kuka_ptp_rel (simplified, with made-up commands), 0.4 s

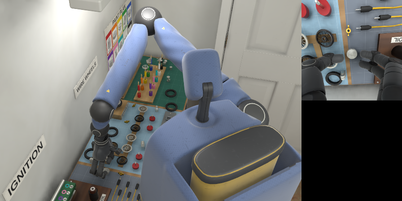R joints 115 -13 -104 123 -61 10 96, 365 249 18, 0 0 -100, -64 77 0, 40, tips 0 -32 158, 15 30 161, -15 31 160. Torso joints 559. Base. Camera -551 519 1249, 66 -36 -66, -47 -88 1

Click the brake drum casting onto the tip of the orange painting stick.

PTP_REL {A1 -0.12, A2 -0.30, A3 -0.98, A4 -0.01, A5 0.77, A6 -0.64, A7 -0.27}
GRIP(39.5)
SET_torso({t1 1.2})
